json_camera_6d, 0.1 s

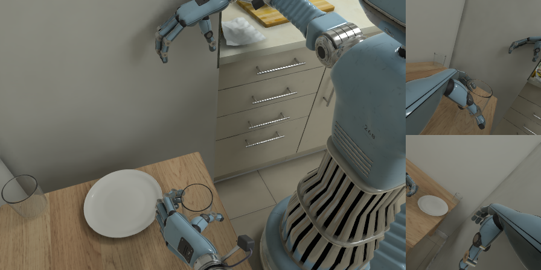R -38 -220 838, 0 67 74, -94 25 -23, 108, tips 16 23 126, 25 155 127, 7 155 127, -11 156 122, -28 156 103. L -13 162 719, 44 -18 88, 85 39 -35, 87, tips 16 -35 127, 25 -139 127, 6 -137 127, -11 -140 122, -27 -142 107. Camera 1502, 0 -67 -74
{"right": {"position": [-0.038, -0.220, 0.838], "rotation": [0.336, 0.697, -0.633, -0.942, 0.248, -0.226], "gripper": 0.108, "thumb": [0.016, 0.023, 0.126], "index": [0.025, 0.155, 0.127], "middle": [0.007, 0.155, 0.127], "ring": [-0.011, 0.156, 0.122], "little": [-0.028, 0.156, 0.103]}, "left": {"position": [-0.013, 0.162, 0.719], "rotation": [0.276, -0.906, -0.321, 0.852, 0.385, -0.354], "gripper": 0.087, "thumb": [0.016, -0.035, 0.127], "index": [0.025, -0.139, 0.127], "middle": [0.006, -0.137, 0.127], "ring": [-0.011, -0.140, 0.122], "little": [-0.027, -0.142, 0.107]}}

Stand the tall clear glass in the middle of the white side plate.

{"right": {"position": [-0.038, -0.220, 0.837], "rotation": [0.336, 0.698, -0.633, -0.942, 0.248, -0.226], "gripper": 0.108, "thumb": [0.016, 0.023, 0.126], "index": [0.025, 0.155, 0.127], "middle": [0.007, 0.155, 0.127], "ring": [-0.011, 0.156, 0.122], "little": [-0.028, 0.156, 0.103]}, "left": {"position": [-0.012, 0.162, 0.721], "rotation": [0.276, -0.905, -0.322, 0.852, 0.386, -0.354], "gripper": 0.078, "thumb": [0.016, -0.037, 0.126], "index": [0.025, -0.134, 0.127], "middle": [0.006, -0.133, 0.127], "ring": [-0.011, -0.135, 0.122], "little": [-0.027, -0.138, 0.107]}}
